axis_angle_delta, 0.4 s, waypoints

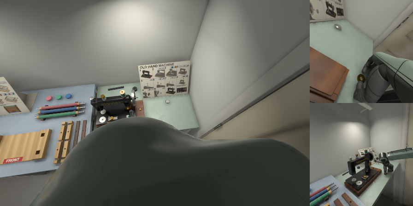R 372 -77 -1, -1 0 -100, -33 -94 0, 18, tips 22 31 128, 23 82 130, 8 52 90, -14 48 80. Base. Camera 89 -23 982, 43 -17 -88, -36 -93 0

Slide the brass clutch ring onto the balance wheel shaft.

position: 0.0 0.0 0.0; gripper: 0.9; thumb: 0.0 0.5 0.0; index: 0.1 -0.7 0.0; middle: 0.0 0.0 0.0; ring: 0.0 0.0 0.0
base: 0.0 0.0 0.0
